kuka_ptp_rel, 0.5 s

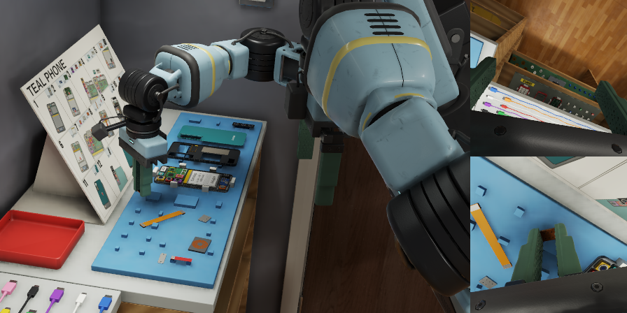R joints 123 50 -95 93 -88 87 13, 551 -303 48, 0 0 -100, 50 -87 0, 15. L joints 160 40 -82 114 -46 106 -97, 331 157 335, 0 0 -100, 0 100 0, 110. Torso joints 377. Base. Camera 538 923 744, -12 -88 -45, -99 10 7

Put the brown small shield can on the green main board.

R: PTP_REL {A1 1.22, A2 16.87, A3 -1.44, A4 5.84, A5 -0.78, A6 0.58, A7 25.86}
R: GRIP(13.0)
L: PTP_REL {A1 -0.33, A2 0.15, A3 -0.15, A4 0.19, A5 -0.23, A6 -0.17, A7 -0.12}
SET_torso({t1 1.7})
